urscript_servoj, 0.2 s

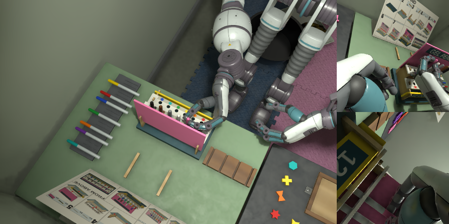R joints 2 12 -24 120 -62 -20 -30, 597 -105 173, 87 -47 11, 48 88 -2, 6, tips 22 44 153, 29 70 154, 6 70 154. L joints 0 21 0 133 57 -70 49, 441 87 163, -13 -88 -47, -95 -3 31, 40, tips 21 -28 153, 30 -88 155, 6 -88 154. Torso joints 525. Camera 927 46 1147, -30 -22 -93, -57 82 -1
servoj([0.0383, 0.2173, -0.4195, 2.1016, -1.0895, -0.3569, -0.5197]) # right
rq_move(242) # right
set_thumb([0.022, 0.044, 0.153]) # right
set_index([0.029, 0.070, 0.154]) # right
set_middle([0.006, 0.070, 0.154]) # right
servoj([-0.0038, 0.3611, 0.0076, 2.3170, 0.9920, -1.2144, 0.8490]) # left
rq_move(169) # left
set_thumb([0.021, -0.028, 0.153]) # left
set_index([0.030, -0.088, 0.155]) # left
set_middle([0.006, -0.088, 0.154]) # left
set_torso([0.525])

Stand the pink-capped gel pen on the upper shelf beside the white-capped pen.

servoj([0.0360, 0.2218, -0.4244, 2.0786, -1.1569, -0.3516, -0.4474]) # right
rq_move(255) # right
set_thumb([0.024, 0.066, 0.145]) # right
set_index([0.029, 0.056, 0.148]) # right
set_middle([0.006, 0.063, 0.151]) # right
servoj([-0.0047, 0.3609, 0.0074, 2.3161, 0.9918, -1.2138, 0.8482]) # left
set_thumb([0.021, -0.027, 0.153]) # left
